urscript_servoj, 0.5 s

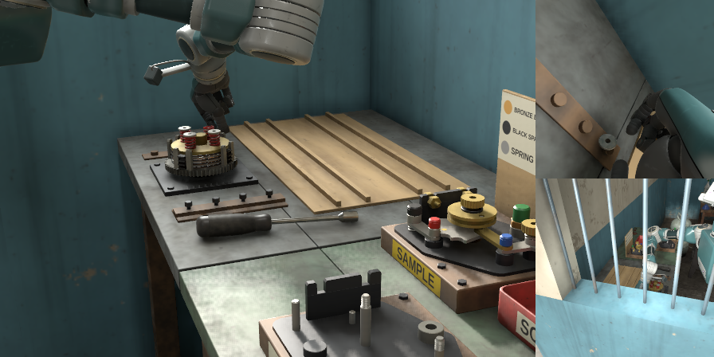R joints 73 39 -99 122 44 -50 11, 429 27 25, 29 -12 -95, 19 98 -6, 18, tips 17 24 106, 17 70 108, 7 44 74, -10 41 66, -22 39 59. Torso joints 670. Base. Camera -208 -1208 411, 49 81 -33, 85 -52 -3
servoj([1.2757, 0.6851, -1.7320, 2.1328, 0.7666, -0.8753, 0.1846])
rq_move(208)
set_thumb([0.017, 0.024, 0.106])
set_index([0.017, 0.070, 0.108])
set_middle([0.007, 0.044, 0.074])
set_ring([-0.010, 0.041, 0.066])
set_little([-0.022, 0.039, 0.059])
set_torso([0.670])
set_base([0.000, 0.000, 0.0000])

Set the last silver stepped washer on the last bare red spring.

servoj([1.1274, 0.5884, -1.7180, 2.2224, 0.2761, -1.2502, 0.5662])
rq_move(207)
set_little([-0.021, 0.039, 0.059])
set_base([0.000, 0.000, -0.0001])
